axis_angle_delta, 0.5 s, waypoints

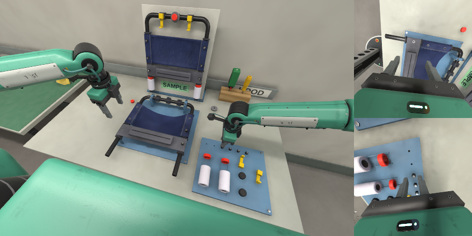R 498 -113 876, 0 0 -100, 100 -1 0, 27. L 430 369 1050, 0 0 -100, 100 -1 0, 72. Base. Head 15 51. Camera 128 21 1454, 61 16 -78, 26 -97 0

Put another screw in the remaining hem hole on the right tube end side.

right position: 0.0 -1.0 -1.4; rotation: -0.97 0.22 0.14 0.2
left position: 0.0 0.0 0.0
base: 0.0 0.0 0.0
